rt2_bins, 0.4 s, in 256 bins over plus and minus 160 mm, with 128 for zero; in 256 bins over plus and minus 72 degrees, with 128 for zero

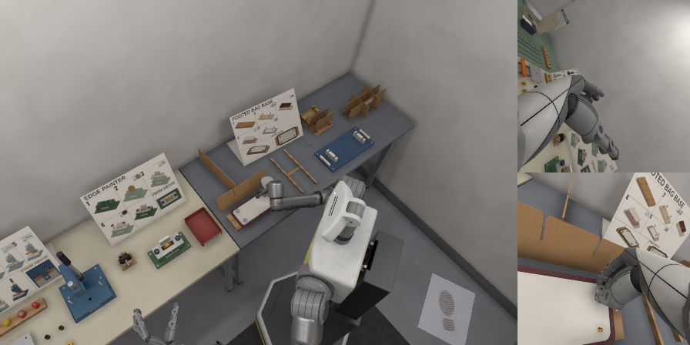R 453 -334 46, 1 2 -100, 62 -78 -1, 13, tips 16 35 134, 25 64 135, 6 64 136, -11 47 60. L 508 452 488, 57 -81 17, -82 -57 2, 104, tips 9 10 133, 25 -112 135, 7 -113 135, -11 -113 131. Base. Camera 146 596 1735, 19 -51 -84, -91 -41 4

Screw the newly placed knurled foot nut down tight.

0 127 128 128 127 128 116 255 128 128 128 128 128 128 128 128 128 128 128 128 128 128 128 128 128 128 0 128 128 128 128 128 128 128 128 128 128 128 128 128 128 128
